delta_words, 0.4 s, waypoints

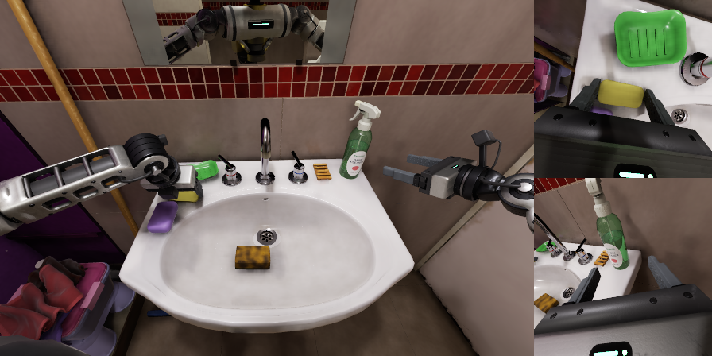R 329 329 414, -48 34 81, 86 0 51, 84. L -226 422 410, -3 91 42, 100 1 5, 76. Base. Head 17 42. Camera 1278, 0 67 74, 100 0 0

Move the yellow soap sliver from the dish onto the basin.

R right 0 L left 1 tipaway 0 open 15 B500500500
